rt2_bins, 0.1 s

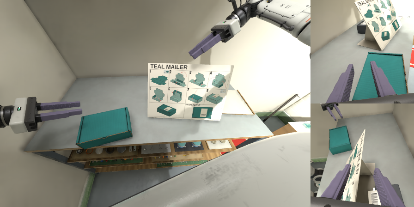R 549 -368 1107, 16 74 -65, 89 -39 -22, 56. L 522 190 972, 23 -88 -42, -97 -26 0, 40. Base. Head -20 49. Camera 143 -27 1319, 62 -23 -75, -34 -94 0

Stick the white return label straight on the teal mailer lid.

0 125 128 120 133 138 129 144 128 128 128 128 128 128 175 128 128 128 128 128
